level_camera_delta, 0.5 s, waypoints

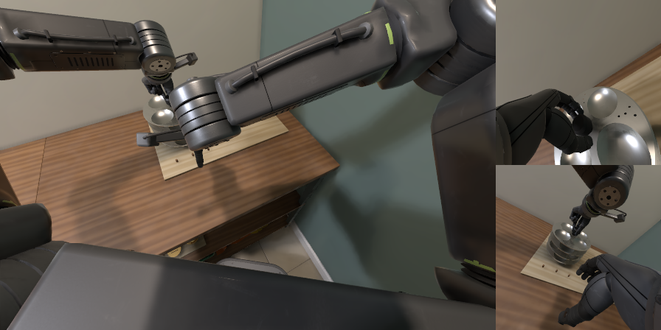R -110 318 253, -17 98 -4, -19 0 98, 64, tips 12 1 105, 18 77 105, 3 77 105, -11 78 102, -23 77 91. L -239 345 472, 1 100 0, 64 0 -77, 36, tips 12 -15 104, 20 -63 105, 5 -63 105, -9 -34 55, -18 -33 49. Base. Camera 501, 0 83 55, 100 0 0

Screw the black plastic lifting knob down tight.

R500500499500501500500t500500500i500500500m500500500r500500500l500502499 L499498500500488501499t501498500i500502500m500502500r500500501l500500500 B500500500
